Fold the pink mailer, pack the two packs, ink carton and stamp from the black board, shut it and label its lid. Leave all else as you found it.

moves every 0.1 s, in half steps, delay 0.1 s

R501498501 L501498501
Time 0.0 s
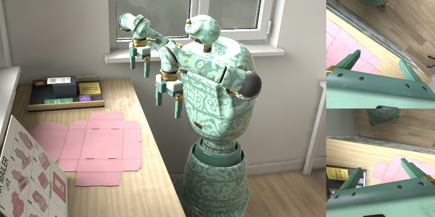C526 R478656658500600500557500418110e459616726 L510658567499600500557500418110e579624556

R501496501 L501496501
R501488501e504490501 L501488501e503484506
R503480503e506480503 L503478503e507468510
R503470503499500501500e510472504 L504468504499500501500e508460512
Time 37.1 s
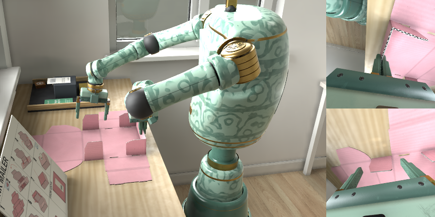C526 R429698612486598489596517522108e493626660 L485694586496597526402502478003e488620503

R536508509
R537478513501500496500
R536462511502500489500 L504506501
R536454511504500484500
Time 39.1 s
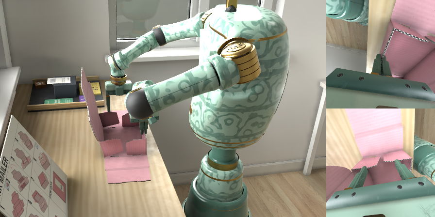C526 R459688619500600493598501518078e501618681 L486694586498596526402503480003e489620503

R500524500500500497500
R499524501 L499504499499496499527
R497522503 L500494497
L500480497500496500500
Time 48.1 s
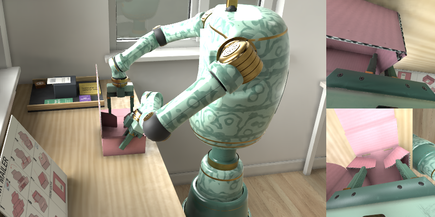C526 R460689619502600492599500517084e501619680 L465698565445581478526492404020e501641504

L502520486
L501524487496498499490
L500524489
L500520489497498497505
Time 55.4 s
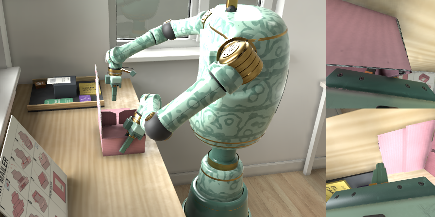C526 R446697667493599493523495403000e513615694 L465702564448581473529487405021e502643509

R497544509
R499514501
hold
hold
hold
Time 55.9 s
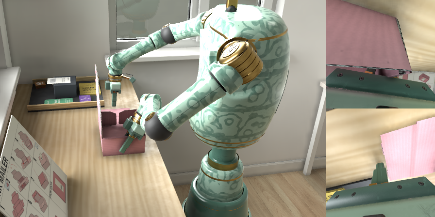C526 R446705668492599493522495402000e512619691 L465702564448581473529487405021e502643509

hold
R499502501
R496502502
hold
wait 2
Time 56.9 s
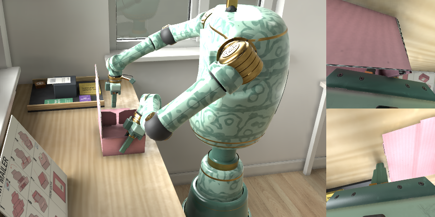C526 R446707669493599493522495403000e512620691 L465702564448581472529487405021e502643509

R502506483
R505504477
R503500479
R501492490
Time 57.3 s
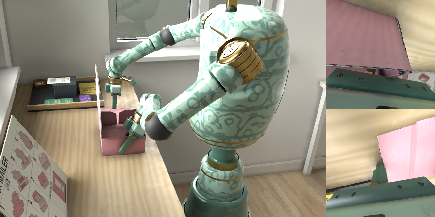C526 R446707666492600494521496402000e512621690 L465702564448581472529487405021e502643509

R501482490496500499500
R502476486493500499500
R502472480484498496500
R503470473474496495500
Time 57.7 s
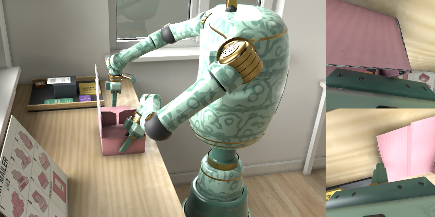C526 R446702665493599489521491403000e513619692 L465702564448581472529487405021e502643509

R506470464466496496500
R507474457462496497500
R508484456465496497500e507500504
R507494457470496497500 L496510499
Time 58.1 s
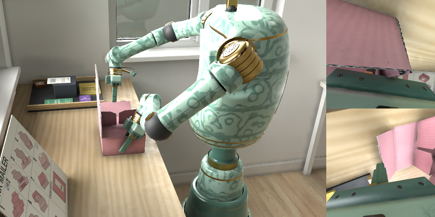C526 R447695660495594466523468408000e515617694 L465702564448581472529487405021e502643509

R507502460474496495500
R506506464476496494500
R505512474473496494500
R505520477472496495500
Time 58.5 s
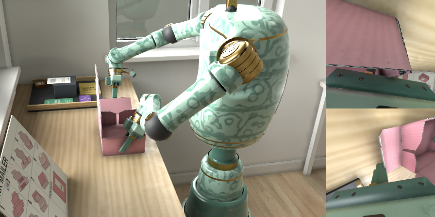C526 R449696653500586449524450417000e514621692 L465702564448581472530487405021e502643509

R505500474482496499500
R506472470492498506512
R506458467496500510500
R507460463496500510532
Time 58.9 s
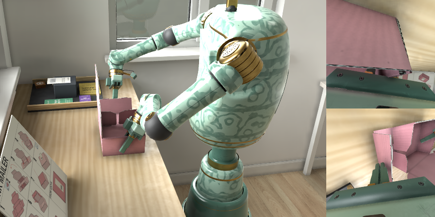C526 R450692648497581441527444422012e517621694 L465702564448581472529487405021e502643509

R507468457
R508478453499498501518
R508488447
R511498442
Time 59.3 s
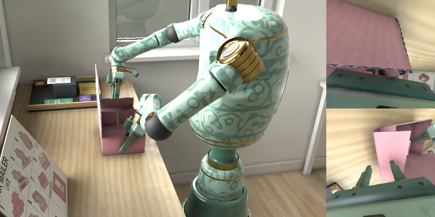C526 R451687639495580440529444422052e518619695 L465702564448581472529487405021e502643509

R510508436500500500500
R511514439
R507512463
R501506490500500500503
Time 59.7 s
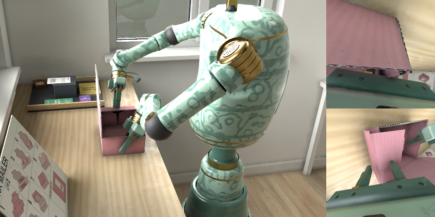C526 R454688625495580440529444423052e516621693 L465702564448581472530487405021e502643509

hold
R499502501
hold
hold
R501504484500500506491
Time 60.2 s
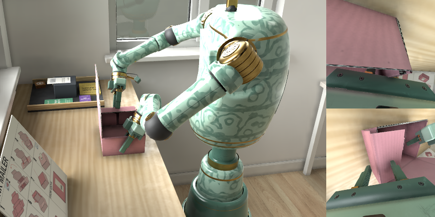C526 R454688625495580440529443423055e516622693 L465702564448581472530487405021e502643509

R500506470500500511490 L497510497496496504505
R496512477502502515500e503502500
R491516492505504518493
R489520500511506521500
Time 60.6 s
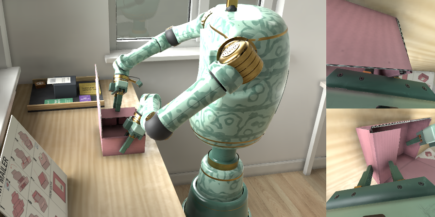C526 R453690621485580441534448421039e517622693 L465701564448581471530486406026e502642509

R490522502518508522491
R489518506522510523500
R492518503522512523490
R492516506526514522500
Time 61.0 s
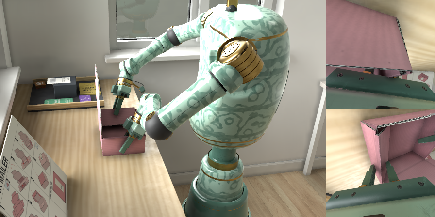C526 R452693622467583455535467412022e518623694 L465702564448580471530486406026e502643510

R493516504528516520500
R490522507529520519500
R488528510528520517500
R488528516529520516500
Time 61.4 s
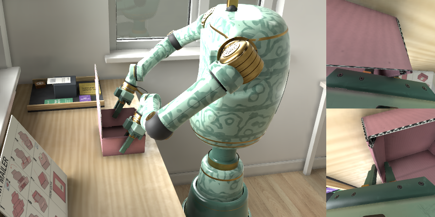C526 R451696622450584477527490404022e519629690 L465701564448580471531486406026e502643510

R491528519530520514500
R494524519529520513500
R496522519526520513500
R496520516517514508500
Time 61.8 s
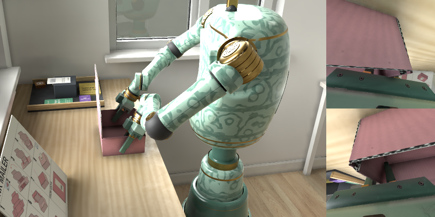C526 R450700623440580500513510401023e519637683 L465701564448580471531486406026e502643510

R498520514
R498524511
R498526511504502498497
hold
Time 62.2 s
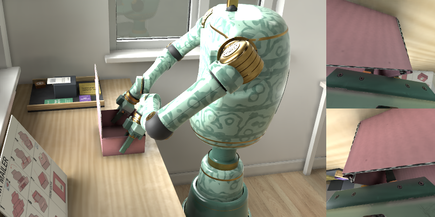C526 R450701624440580503511512401023e519638682 L464701564448580471531486406026e502643510

hold
R496522510
hold
hold
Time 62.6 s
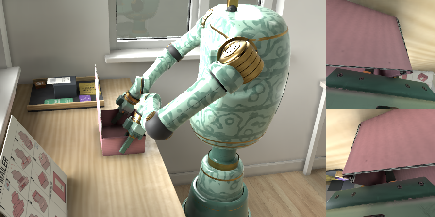C526 R450701624441580504511513401023e518638682 L465701564448580471531486406026e502643510

hold
hold
R496524507502500504494
R496528507502500504490
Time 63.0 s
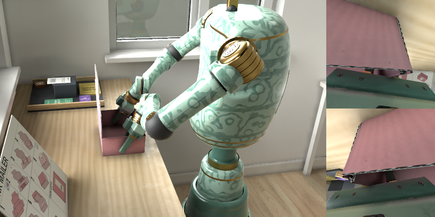C526 R450701624440580505511514402022e518638682 L465701564448580471531486406026e502643510

hold
R496530507
hold
R496528507503504503497
